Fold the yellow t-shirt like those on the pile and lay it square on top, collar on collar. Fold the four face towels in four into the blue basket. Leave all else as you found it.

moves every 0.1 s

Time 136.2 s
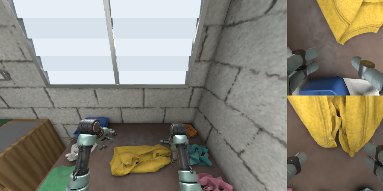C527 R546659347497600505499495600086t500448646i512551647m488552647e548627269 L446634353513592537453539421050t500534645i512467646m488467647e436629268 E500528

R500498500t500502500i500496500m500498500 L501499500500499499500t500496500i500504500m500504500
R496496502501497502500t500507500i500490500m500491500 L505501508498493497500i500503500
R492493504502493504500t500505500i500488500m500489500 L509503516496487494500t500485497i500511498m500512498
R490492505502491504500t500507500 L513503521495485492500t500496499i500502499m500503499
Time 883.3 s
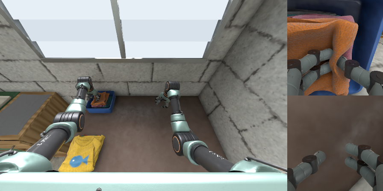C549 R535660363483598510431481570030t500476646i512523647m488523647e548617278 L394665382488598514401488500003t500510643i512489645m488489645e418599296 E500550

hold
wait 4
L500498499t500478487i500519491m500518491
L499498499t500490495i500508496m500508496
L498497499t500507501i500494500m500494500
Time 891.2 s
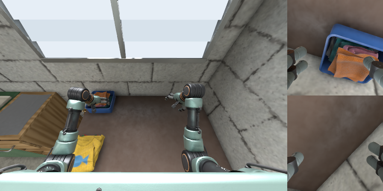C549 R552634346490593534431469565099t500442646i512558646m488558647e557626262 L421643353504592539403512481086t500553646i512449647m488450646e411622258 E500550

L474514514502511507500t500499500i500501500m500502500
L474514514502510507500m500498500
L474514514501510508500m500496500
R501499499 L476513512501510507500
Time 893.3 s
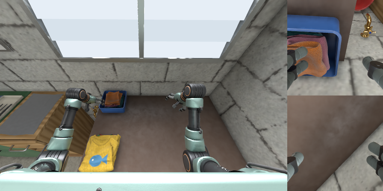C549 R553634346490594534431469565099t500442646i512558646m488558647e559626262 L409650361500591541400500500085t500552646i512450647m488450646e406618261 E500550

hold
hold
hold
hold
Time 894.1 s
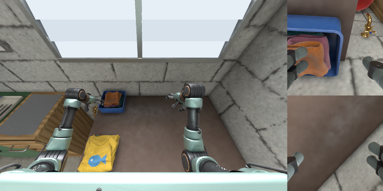C549 R552634346490593534431469565099t500442646i512558646m488558647e557626262 L407650361500591541400500500085t500552646i512450647m488450646e405618260 E500550

L505501511496501497500t500486500i500511500m500512500
L507501515495501496500i500511500m500512500
L508502514495501496500i500511500m500512500
L508501513495501497500i500505500m500505500
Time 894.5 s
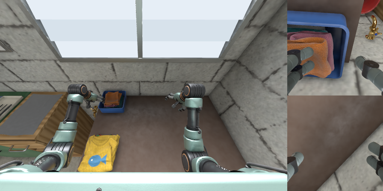C549 R552634346490594534431469565099t500442646i512558646m488558647e557626262 L410652366505594534400505501061t500539646i512460647m488461646e410617269 E500550

L507501513495501497500t500496500i500505500m500505500
L507501514495500496500t500499500i500501500m500501500
L507501514495500496500t500492499i500507499m500506500
L507501514495501497500t500498500i500503500m500502500
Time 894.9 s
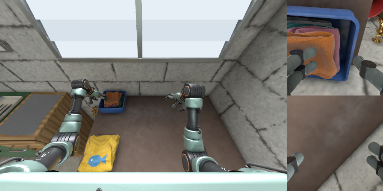C549 R552634346490593534431469565099t500442646i512558646m488558647e557626262 L413653372510596527401510502054t500536646i512464647m488465646e414613278 E500550

L508501514495501497500t500492498i500506499m500506499
L508501514495501497500t500501500i500501500m500500501
L507501513495500496500t500496500i500504500m500504500
L504503510496500497500m500502500
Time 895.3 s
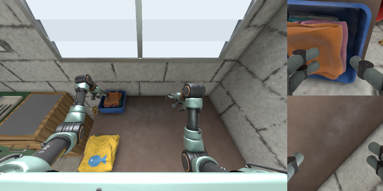C549 R552634346490594534431469565099t500442646i512558646m488558647e557626261 L416654378515597520401515502046t500532645i512469646m488468647e418607288 E500550

L503504506498501498500t500487497i500510498m500510497
L502505504498501498500t500497500i500502500m500503500
L502504504498500498500t500488497i500509498m500510498
L502504505498500499500t500505502i500498501m500498501
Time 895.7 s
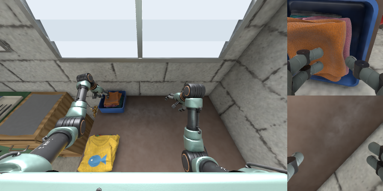C549 R552634346490593534431469565099t500442646i512558646m488558647e557626261 L417656381518597516402518502032t500524644i512475646m488475646e419603293 E500550

L502505504498500499500m500498501
L502504505498500498500
L502504504498500498500
hold
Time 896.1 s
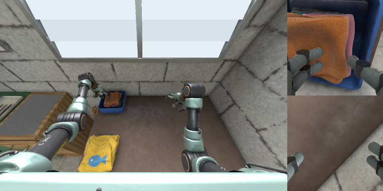C549 R552634346490594534431469565099t500442646i512558646m488558647e557626261 L418659383521597512402521501038t500528646i512473646m488473646e420598297 E500550

L501500499
hold
hold
hold
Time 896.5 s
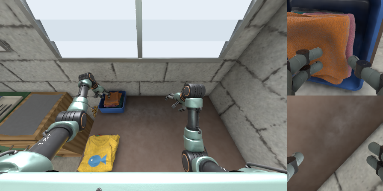C549 R552634346490593534431469565099t500442646i512558646m488558647e557626261 L418659383521597512402521501038t500528646i512473646m488473647e420598298 E500550

hold
L501500499
L501502499500500501500
L501504498
L501504498500500501500
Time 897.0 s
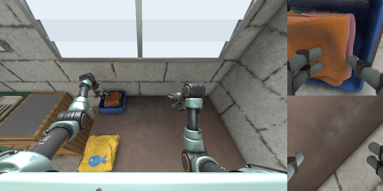C549 R552634346490594534431469565099t500442646i512558646m488558647e557626261 L418660383520597512402520501038t500528646i512473646m488473647e421598298 E500550

L501505498500500502500
L501504499
L501505498500500501500
L500505498500500501500
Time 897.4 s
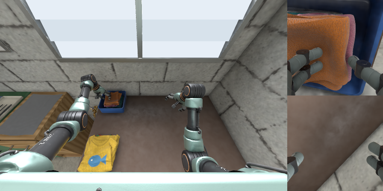C549 R552634346490594534431469565099t500442646i512558646m488558647e557626261 L418663383518598512402518501038t500528646i512473646m488473647e422598298 E500550

L501505498500500502500
L501504499
L501504499500500501500
L501504499500500501500
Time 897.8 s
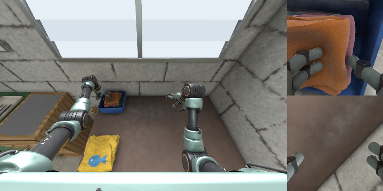C549 R552634346490594534431469565099t500442646i512558646m488558647e557626261 L418665383517598512401517501038t500528646i512473646m488473647e423598298 E500550

hold
hold
L500499498
hold
hold
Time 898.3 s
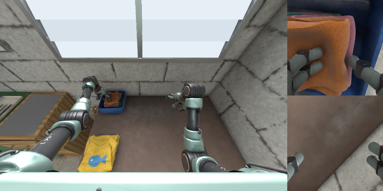C549 R552634346490594534431469565099t500442646i512558646m488558647e557626261 L418666383516598512401516501038t500528646i512473646m488473647e423598298 E500550

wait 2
L501500499500500502500i500499500
L501501498500500503500
L501501498500500504500
L501501498501500504500
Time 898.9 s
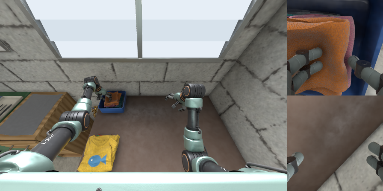C549 R552634346490594534431469565099t500442646i512558646m488558647e557626261 L418667383513599512401512501038t500528646i512472646m488473647e424599298 E500550

L501501498i500499501
hold
Lm500499500
L500499499
hold
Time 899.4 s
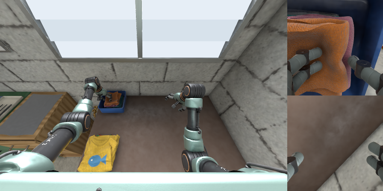C549 R552634346490594534431469565099t500442646i512558646m488558647e557626261 L418667383511599512401511502039t500528646i512472647m488472647e424600297 E500550

hold
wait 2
L501499499500500499500t500498500i500503500m500502500
L502499499t500496499i500504499m500503500
L502499498500500498500t500497500
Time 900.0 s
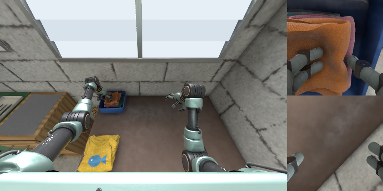C549 R552634346490594534431469565099t500442646i512558646m488558647e557626261 L419667383512599512401512502035t500526645i512474647m488474646e424600298 E500550

L503500498500500498500t500494498i500505498m500504499
L502500498500500497500t500485495i500512497m500511497
L503499499t500496500i500504500m500504500
L502499499500500498500i500502501m500503501
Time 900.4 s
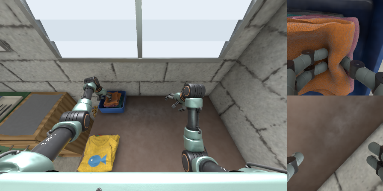C549 R552634346490594534431469565099t500442646i512558646m488558647e557626261 L420668383515598512401515502019t500517643i512481645m488481645e424599298 E500550

L503499498500500498500t500496499i500504499m500505499
L503500498500500497500t500481492i500515495m500515495
L503500498500500497500t500471485i500522491m500522491
L502499499500500498500t500476488i500520492m500520492
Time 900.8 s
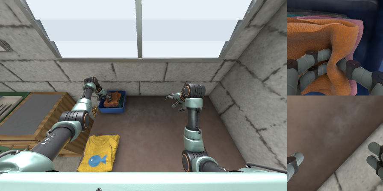C549 R552634346490594534431469565099t500442646i512558646m488558647e557626261 L421668383519597512402519501005t500510641i512488644m488487644e423599298 E500550

L502499498500500498500t500481491i500516494m500516494
Lt500484493i500514495m500514495
Lt500487494i500512496m500512496
L501499499t500489495i500510496m500511496
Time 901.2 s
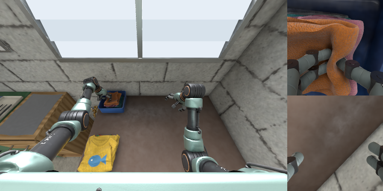C549 R552634346490594534431469565099t500442646i512558646m488558647e557626261 L421668383521597512402521501005t500510642i512487645m488487645e423598298 E500550

Lt500488495i500511496m500512496
hold
hold
Lt500480490i500517493m500517493
Lt500480489m500518492
Lt500477487i500520491m500521491
Lt500476486i500521490m500522490
hold
Li500521490
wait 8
L502495498
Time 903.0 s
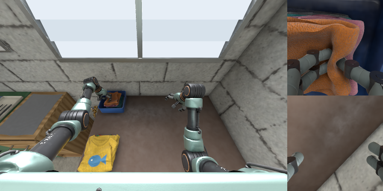C549 R552634346490594534431469565099t500442646i512558646m488558647e557626261 L421668383521597512402521501004t500509643i512488645m488488645e423598298 E500550

L503492498
L503490498
L503490499500500501500
L503489499
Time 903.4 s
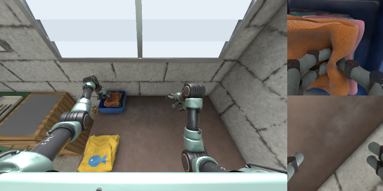C549 R552634346490594534431469565099t500442646i512558646m488558647e557626261 L422665383520597512402520501004t500509643i512488645m488488645e423599297 E500550

L503489499
L502489498
L502490499
L501493499
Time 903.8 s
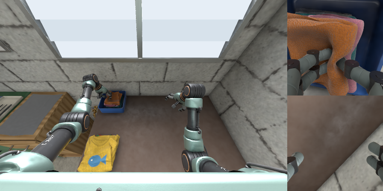C549 R552634346490594534431469565099t500442646i512558646m488558647e557626261 L423661383520597512402520501004t500509643i512488645m488488645e424600297 E500550

L501496499500500501500
hold
hold
hold
hold
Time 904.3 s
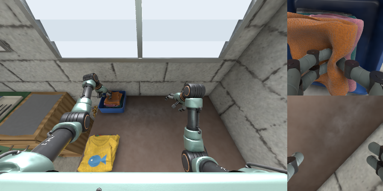C549 R552634346490594534431469565099t500442646i512558646m488558647e557626261 L423660383519597512402519501004t500509643i512488645m488488645e424600297 E500550

L499502498
L498504498501500502500
L498506498
L498505499500500502500i500521490
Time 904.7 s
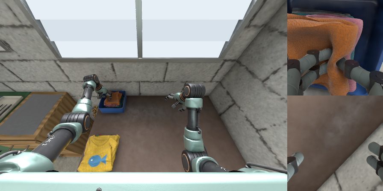C549 R552634346490594534431469565099t500442646i512558646m488558647e557626261 L422663383517598512402517501004t500509643i512488645m488488645e424601297 E500550

L499503499500500502500
L500500499
hold
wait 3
L499498498t500478488i500519492m500519491
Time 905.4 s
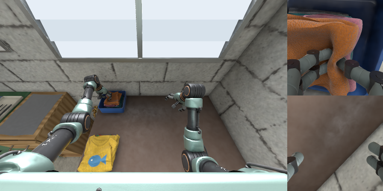C549 R552634346490594534431469565099t500442646i512558646m488558647e557626261 L422663383516598513401516501004t500509643i512488645m488488645e424601297 E500550

L498498498t500490495i500509496m500510496
Lt500504501i500498500m500498500
Lt500509502i500494501m500494501
Lt500510502i500494501m500493501
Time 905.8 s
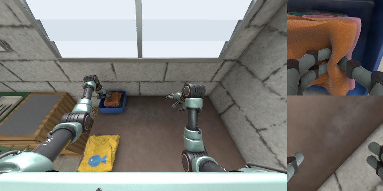C549 R552634346490594534431469565099t500442646i512558646m488558647e557626261 L421663383516598512401516501011t500514644i512485646m488486646e424601297 E500550

Lt500509502i500495501
Lt500504501i500498501m500498500
Lt500500501
Lt500497499i500502499m500502499
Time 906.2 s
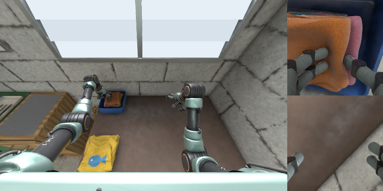C549 R552634346490594534431469565099t500442646i512558646m488558647e557626261 L421663383516598512401516501023t500521646i512481647m488481646e424601297 E500550

Lt500493498i500505499m500505499
Lt500491497i500507498m500507498
Lt500494498i500505499m500505499
hold
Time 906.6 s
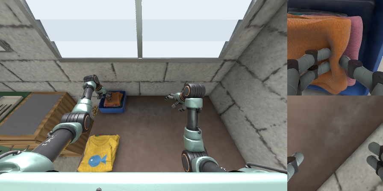C549 R552634346490594534431469565099t500442646i512558646m488558647e557626261 L421663383516598512401516501011t500514644i512486646m488486645e424601297 E500550

L500499499t500500501i500501500
Lt500501501m500500501
Lt500502501i500500501
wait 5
L502499499499500502500t500501500i500499499m500499500
L503499499499500504500t500505501i500495500m500495501
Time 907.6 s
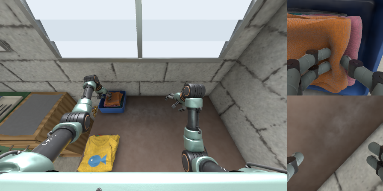C549 R552634346490594534431469565099t500442646i512558646m488558647e557626261 L421663383515598512401515501014t500516645i512485647m488486646e424600297 E500550

L505499499500500505500t500509501i500491500m500490500
L504500499500500505500t500509500i500490500m500490500
L503502499500500504500t500506500i500493500
L501503499500499504500
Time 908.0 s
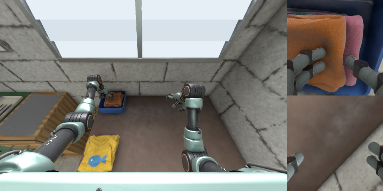C549 R552634346490594534431469565099t500442646i512558646m488558647e557626261 L422664383508599512400508501032t500525645i512476646m488476646e427601297 E500550

L501504498500499504500
L501503498500500504500
L501502499
hold
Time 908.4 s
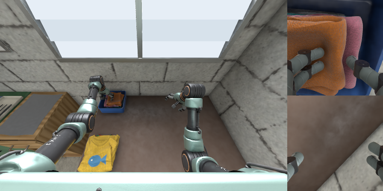C549 R552634346490594534431469565099t500442646i512558646m488558647e557626261 L423666383503599511400503501033t500526645i512475646m488475646e429601297 E500550

hold
L500499498
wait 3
L501499499500500499500
L502499499500500498500t500495499i500503499m500503499
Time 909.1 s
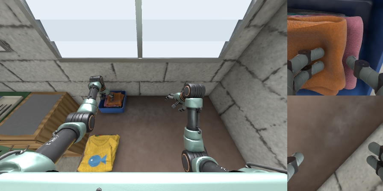C549 R552634346490594534431469565099t500442646i512558646m488558647e557626261 L423666383504599511400504501033t500526645i512475646m488475646e429601297 E500550

L502499499500500497500t500497500i500503500m500503500
L502499498500500497500t500494498i500504499m500504499
L502499498501500497500t500485495i500511497m500512497
L502500498501500497500t500496501i500503501m500504501
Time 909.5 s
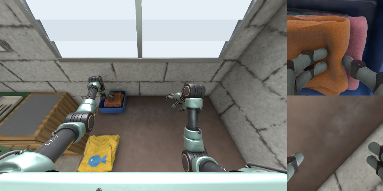C549 R552634346490594534431469565099t500442646i512558646m488558647e557626261 L424666383509599512400509501016t500516643i512482645m488482645e428601297 E500550

L501500499500500497500i500502501
L502499499500500497500t500498500i500503500m500503500
L502499499500500497500t500482492i500515495m500514495
L502499498500500497500t500475488i500519493m500520492
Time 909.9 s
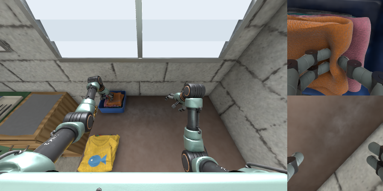C549 R552634346490594534431469565099t500442646i512558646m488558647e557626261 L424666383513598512401513501006t500510642i512487645m488487645e427601297 E500550

Lt500483492i500514495m500514495
L500499498t500489495i500510496m500511496
Lt500493498i500507498m500508498
Lt500492497i500508498
Lm500509497
Lt500484493i500514495m500515494
Lt500484492i500514494
Lt500477487i500520491m500521490
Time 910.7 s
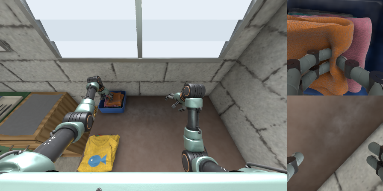C549 R552634346490594534431469565099t500442646i512558646m488558647e557626261 L424666383514598512401514501004t500509643i512488645m488488646e426600297 E500550

hold
Lt500476485i500522489m500522489
Lt500475485m500523489
hold
hold
hold
Li500522489
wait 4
L502495499500500501500
L504490498500500502500
L505488498501500503500
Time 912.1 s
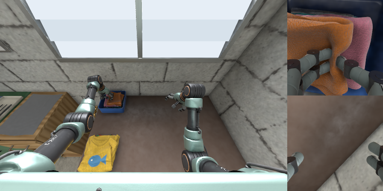C549 R552634346490594534431469565099t500442646i512558646m488558647e557626261 L425664383512599512401512501003t500509643i512488645m488488646e427601297 E500550

L505488498501500503500
L505489499500500502500
L505488499500500502500
L506487499
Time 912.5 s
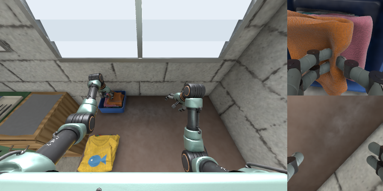C549 R552634346490594534431469565099t500442646i512558646m488558647e557626261 L427660383509599512400509500003t500509643i512488645m488488646e429602296 E500550

L508485498501501500500
L509484499501501498500
L509485499
L509485499501500498500
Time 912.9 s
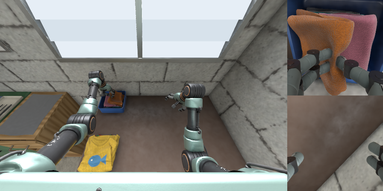C549 R552634346490594534431469565099t500442646i512558646m488558647e557626261 L431654383511599513401511501003t500509643i512488645m488488646e430603296 E500550

L509485498
L512486498501500499500
L514487499501500499500
L515487499
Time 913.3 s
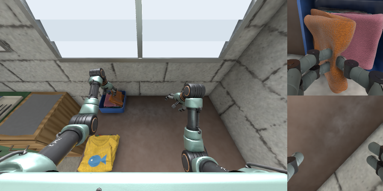C549 R552634346490594534431469565099t500442646i512558646m488558647e557626261 L436648383513598515401513501003t500509643i512488645m488488646e433604296 E500550

L515486499501500499500
L516487499
L516487498
L516487498501500499500
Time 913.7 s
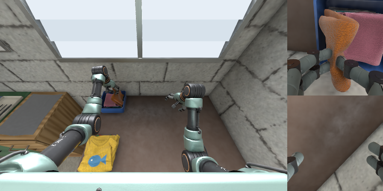C549 R552634346490594534431469565099t500442646i512558646m488558647e557626261 L442643383513598516401513501003t500509643i512488645m488488646e436604296 E500550

L516488499
L517489499
L517488499
L517488499501500500500
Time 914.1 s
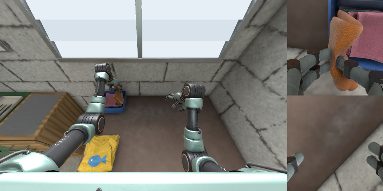C549 R552634346490594534431469565099t500442646i512558646m488558647e557626261 L450639383514598517401514501003t500509643i512488645m488488646e441603296 E500550

L515489499
L510493498
L504496498
hold
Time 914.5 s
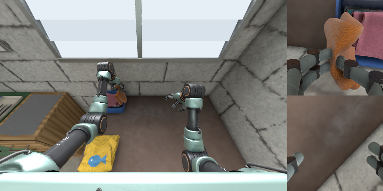C549 R552634346490593534431469565099t500442646i512558646m488558647e557626261 L452637383514598517401514501003t500509643i512488645m488488646e443603297 E500550

hold
hold
hold
hold
